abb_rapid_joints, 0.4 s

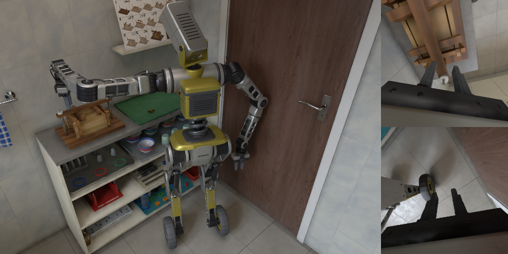R joints 16 45 -112 70 0 -23 106, 81 -330 466, 0 0 -100, 0 -100 0, 30. L joints 71 117 -68 92 99 -94 -118, 198 627 1028, 1 1 -100, -100 9 -1, 36. Torso joints 411. Base. Camera -1228 371 1743, 81 -23 -55, -27 -96 0
T_ROB_R: MoveAbsJ [16.2,45.0,-112.2,70.0,0.0,-22.8,105.5], vmax, fine, tool0;
T_ROB_R: g_MoveTo 30.1;
T_ROB_L: MoveAbsJ [70.9,117.0,-67.8,92.1,98.6,-94.2,-117.9], vmax, fine, tool0;
T_ROB_L: g_MoveTo 36.4;
Set_torso [410.6];
Set_base [0.0,0.0,0.0];

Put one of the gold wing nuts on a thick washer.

T_ROB_L: MoveAbsJ [72.7,119.7,-69.4,113.8,100.0,-91.3,-99.4], vmax, fine, tool0;
